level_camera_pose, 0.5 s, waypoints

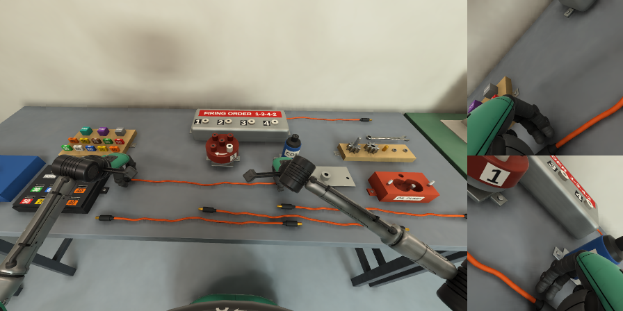R 147 517 357, 12 99 3, 4 -3 100, 29, tips 15 25 124, 24 69 125, 6 68 125, -10 40 66, -21 39 60. L -352 516 374, -13 99 4, -2 4 -100, 29, tips 15 -25 124, 23 -69 125, 6 -69 125, -10 -40 66, -21 -39 60. Base. Camera 532, 0 73 68, 100 0 0
R537629339512599503504497600029t500500500i500500500m500500500r500500500l500500500 L412629343487599504498504400029t500500500i500500500m500500500r500500500l500500500 B500500500

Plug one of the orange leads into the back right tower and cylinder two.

R538630340513599503504497600015t501505500i500491500m500491500 L411630344487599505498505400013t500493500i500510500m500509500l500501500
